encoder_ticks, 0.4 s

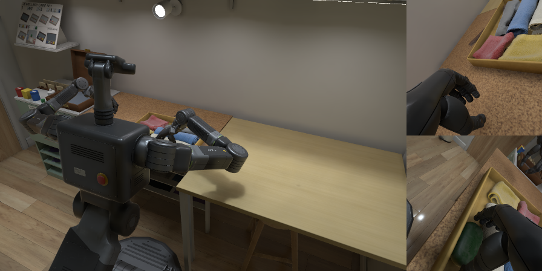R joints 73 37 -64 116 84 -71 -19, 406 -28 791, 0 0 -100, -1 100 0, 96, tips 15 -10 124, 21 103 125, 4 104 126, -13 104 122, -28 99 105. L joints 49 72 -23 91 100 -72 -31, 516 407 849, 3 -10 -99, -75 65 -9, 30, tips 15 -25 125, 21 -69 126, 4 -69 126, -12 -70 122, -27 -72 110. Torso joints 162. Base. Camera -577 -663 1602, 77 34 -54, 40 -92 -1
2873,2465,1320,3367,3007,1237,1827,96,15,-10,124,21,103,125,4,104,126,-13,104,122,-28,99,105,2611,2862,1782,3089,3185,1233,1691,30,15,-25,125,21,-69,126,4,-69,126,-12,-70,122,-27,-72,110,162,0,0,2048

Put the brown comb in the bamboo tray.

2903,2462,1339,3373,3037,1210,1845,96,15,-10,124,21,103,125,4,104,126,-13,104,122,-28,102,103,2611,2863,1782,3089,3185,1233,1691,30,15,-25,125,21,-69,126,4,-69,126,-12,-70,122,-27,-73,109,162,0,0,2048
